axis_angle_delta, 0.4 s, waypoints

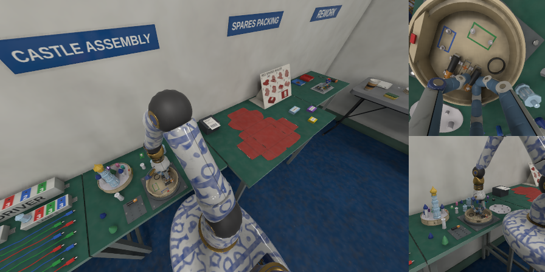R 436 81 33, 0 1 -100, 100 2 0, 6, tips 0 -22 146, 6 2 145, -5 2 145. Base. Camera 6 106 740, 56 -39 -73, -57 -82 0

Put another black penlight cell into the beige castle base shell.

position: 0.0 -0.1 1.2; gripper: 2.9; thumb: 0.0 0.0 0.1; index: 1.4 0.9 0.1; middle: -1.5 1.0 0.2
base: 0.0 0.0 0.0
